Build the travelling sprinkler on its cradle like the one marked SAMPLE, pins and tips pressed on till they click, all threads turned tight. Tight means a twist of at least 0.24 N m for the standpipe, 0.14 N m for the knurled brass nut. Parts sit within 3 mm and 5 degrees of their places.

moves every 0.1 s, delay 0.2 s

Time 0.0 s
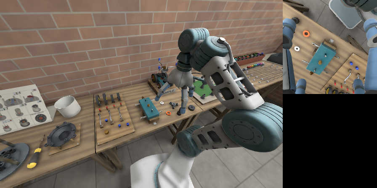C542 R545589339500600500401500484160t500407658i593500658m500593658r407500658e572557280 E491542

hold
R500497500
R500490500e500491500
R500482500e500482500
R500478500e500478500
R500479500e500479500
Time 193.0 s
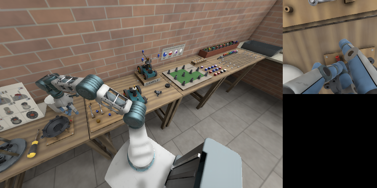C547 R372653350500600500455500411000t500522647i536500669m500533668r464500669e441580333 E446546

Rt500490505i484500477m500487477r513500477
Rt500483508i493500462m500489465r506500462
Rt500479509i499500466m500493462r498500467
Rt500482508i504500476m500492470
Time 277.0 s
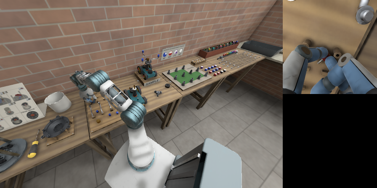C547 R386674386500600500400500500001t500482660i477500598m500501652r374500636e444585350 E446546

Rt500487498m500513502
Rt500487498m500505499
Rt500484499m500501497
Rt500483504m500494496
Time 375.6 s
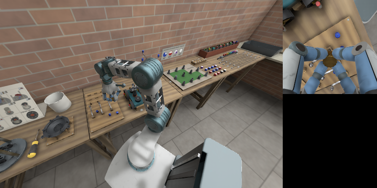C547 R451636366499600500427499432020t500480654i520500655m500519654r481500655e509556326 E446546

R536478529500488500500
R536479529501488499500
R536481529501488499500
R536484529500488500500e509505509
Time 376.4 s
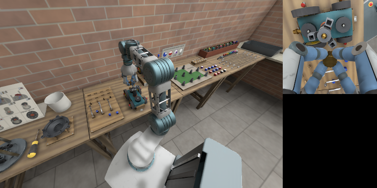C547 R482620391499600499456499410020t500480654i520500655m500519654r481500655e519556330 E446546

R502507502501499500500
R500503500
hold
hold
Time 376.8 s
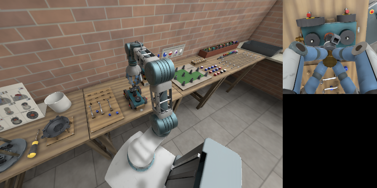C547 R487625396500600499461499408020t500480654i520500655m500519654r481500655e520558332 E446546

hold
R500499500
R500501500
R500503499
R500505499
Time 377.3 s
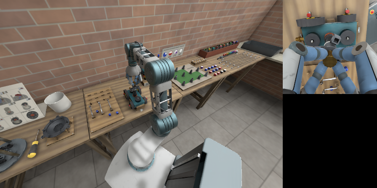C547 R487625396500600500461500408020t500480654i520500655m500519654r481500655e520558332 E446546

R500505499
R500504500
R500504500
R500504500
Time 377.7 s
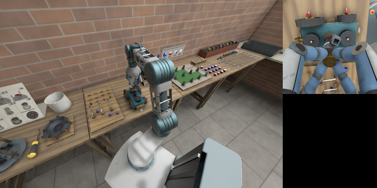C547 R487627396500600500461500408020t500480654i520500655m500519654r481500655e520558332 E446546

R500502500
hold
hold
R500501500500524500500
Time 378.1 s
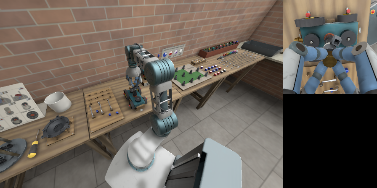C547 R487628396500600500461500408020t500480654i519500654m500519654r481500655e520558332 E446546

R500501500500548500500
R500501500500557500500
R500501500500558500500
R500501500500559499500
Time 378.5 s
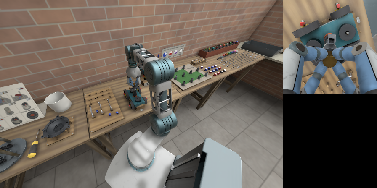C547 R487628396500600500425500433020t500480654i519500654m500519654r481500655e520557332 E446546

R500501500500559499500e500502499
R500501499500558500500
R501501499500558500500
R500501500499558500500t500524485r542500464
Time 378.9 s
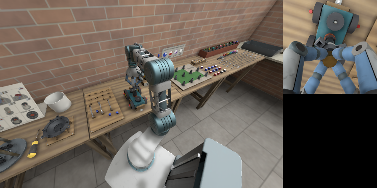C547 R487628396500600500400500503020t500480654i519500654m500519654r481500655e519557331 E446546

R500501499499558500500
R500501499500558500500
R500501499500558500500
R500500499499559500500
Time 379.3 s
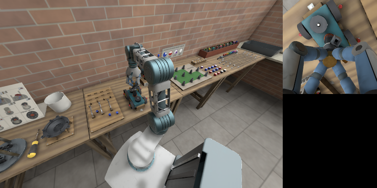C547 R487628396500600500445500584020t500480654i519500654m500519654r481500655e519556331 E446546

R500500499499559500500e499500501
R500500499500558500500
R500500499500558500500
R500500499499558500500
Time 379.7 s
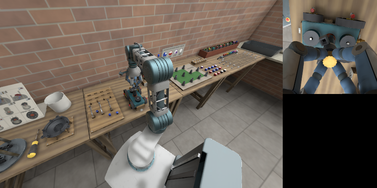C547 R487628396500600500528500596020t500480654i520500654m500519654r481500655e518556331 E446546

R500500499500558500500
R500499499500558500500e499499500
R500499500500559500500
R500499500500558500500
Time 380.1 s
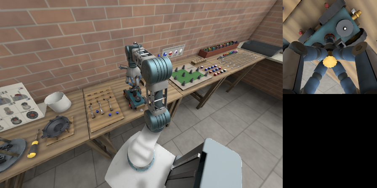C547 R487628396500600500591500541020t500480654i520500654m500519654r481500655e517555330 E446546

R500499500500558500500
R500499500500558500500
R500499500500555500500e499500499
R500499500501535500500
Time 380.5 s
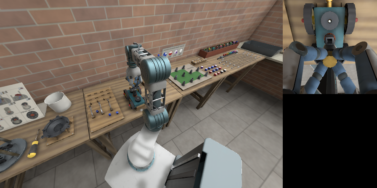C547 R487628396500600499591500458020t500480654i519500654m500519654r481500655e515554330 E446546

hold
R500498500500502500500
hold
hold
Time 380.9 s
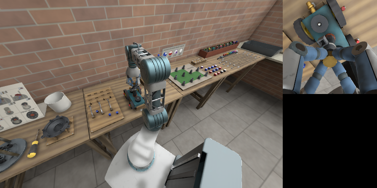C547 R487628396500600500566500425020t500480654i520500654m500519654r481500655e515554330 E446546

R500499500
hold
hold
hold
R500500500
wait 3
Rt500523487i459500466m500460468r541500466
R500499500t500511494i477500486m500478487r522500486
Rt500499500i501500500m500501500r499500500
R500499500t500498500i502500500m500502500r498500500
Rt500497500i503500500m500503500r497500500
R500500500500499500500
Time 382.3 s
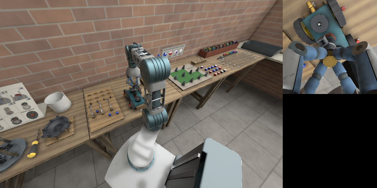C547 R487628396500600500566500425023t500478655i521500655m500521655r479500655e515554330 E446546

R500500500500495500500
R500500500500475500500i501500500m500501500
R500500500500454500500t500498501i504500501m500504501r496500501
R500500500500444500500
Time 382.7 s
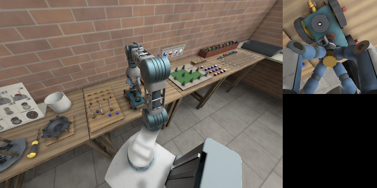C547 R487628396500600500572500430028t500476654i523500655m500523655r477500655e515554330 E446546

R500500500500442500500t500497501i504500501m500504501r496500501
R500500500500442500500t500496501i504500501m500504501r496500501
R500499500500442500500t500496502i504500502m500504502e506502502
R500500499500441500500t500497502r497500502
